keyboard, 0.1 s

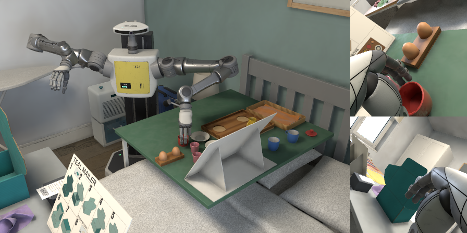R -616 716 1677, -6 81 -58, -10 -58 -81, 69, tips 12 8 134, 25 94 136, 7 93 135, -11 94 131. L 31 937 1536, 0 100 0, -3 0 100, 73, tips 11 -6 134, 25 -96 136, 7 -94 136, -11 -43 71. Base. Camera 978, -1 47 88, 100 1 0

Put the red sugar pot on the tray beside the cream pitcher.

L> x7 middle 0 1 0
